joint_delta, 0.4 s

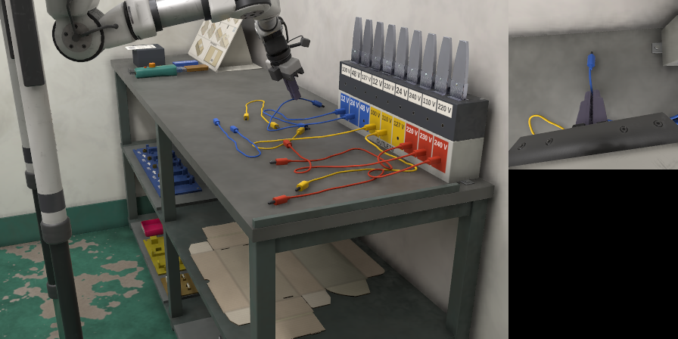R joints 23 103 -111 90 80 -57 65, 863 189 51, 42 5 -91, 13 -99 0, 2. Torso joints 620. Base. Camera 22 -1338 489, 39 85 -36, 91 -42 -1

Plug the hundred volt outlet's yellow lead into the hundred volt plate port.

R382451493384490484508498 B500500500
